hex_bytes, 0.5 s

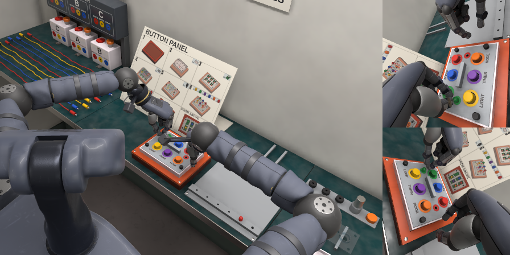R 55 784 744, 2 100 2, -7 -2 100, 9, tips 15 30 124, 15 64 126, 6 43 74, -10 40 66, -21 39 60. L -49 794 864, 0 100 0, -100 0 -1, 0, tips 13 -41 123, 18 -52 125, 6 -43 68, -10 -41 60, -21 -40 55. Camera 1724, 4 66 75, 100 -6 0

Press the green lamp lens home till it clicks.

48E38A80B81181FA88E7880080080080080080080080080080080080080080080080A7F38097F27FE7EFFFF800800800800800800800800800800800800800800800
